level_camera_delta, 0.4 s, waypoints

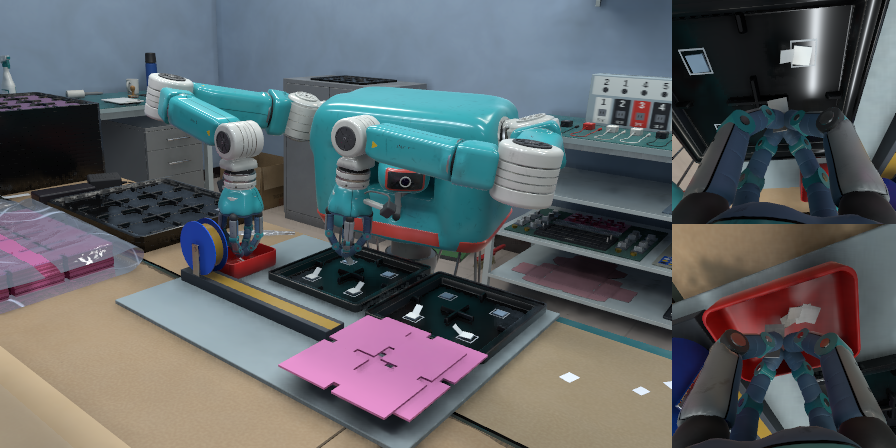R -173 418 1109, 0 100 0, 97 0 -23, 6, tips 0 -11 121, 8 0 121, 0 8 123, -9 0 124. L 26 393 1049, -7 100 5, 1 5 -100, 2, tips 0 8 121, 7 0 121, 0 -7 123, -5 0 122. Base. Camera 1219, 1 31 95, 100 -2 0

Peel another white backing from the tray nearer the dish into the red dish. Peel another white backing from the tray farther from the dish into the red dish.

R475480522500500500515t500493501i508500502m500509499r491500499 L398498546510499511498t500495497i488499493m500517490r513500491 B500500499
